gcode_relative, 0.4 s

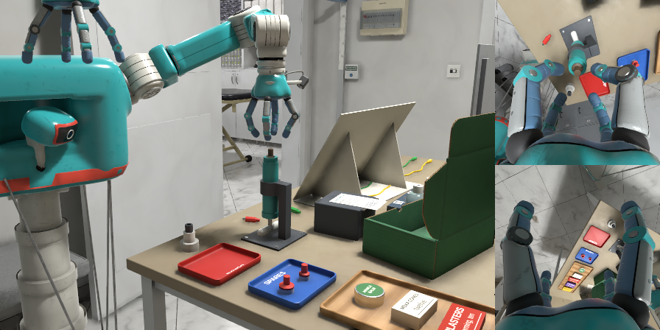R 418 27 410, 0 0 -100, 0 100 0, 126, tips 0 -73 123, 72 0 123, 0 72 123, -72 0 123. L 408 429 245, 0 1 -100, 73 68 0, 50, tips 0 32 123, 32 0 123, 0 -32 123, -32 0 123. Camera 1216 -155 410, -82 53 -23, 54 84 0

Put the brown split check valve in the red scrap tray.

T2 G91 G1 X-0.2 Y-0.5 Z-26.2 A0.0 B0.0 C0.0 S32.4
T2 M100 (thumb) 0.0 -8.5 -0.9
T2 M100 (index) -9.6 0.0 -1.3
T2 M100 (middle) 0.0 10.1 -1.4
T2 M100 (ring) 10.9 0.0 -1.3
